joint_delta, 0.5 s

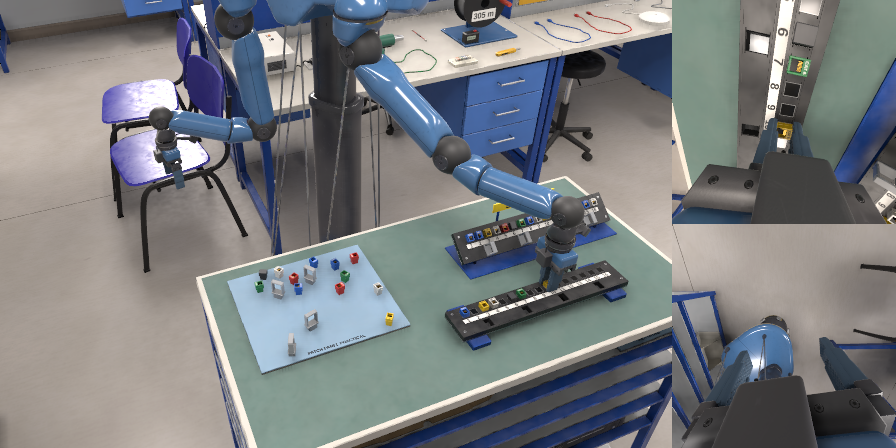R joints 44 -13 124 0 -111 -19, 271 -399 -7, 0 0 -100, -42 -91 0, 94. L joints 81 51 41 0 -92 -116, 176 831 49, 0 0 -100, -57 -82 0, 20. Torso joints 697. Base. Camera 1399 1024 1148, -65 -44 -62, -55 84 -3

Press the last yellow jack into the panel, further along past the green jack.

L500501499500501500515 B500500500
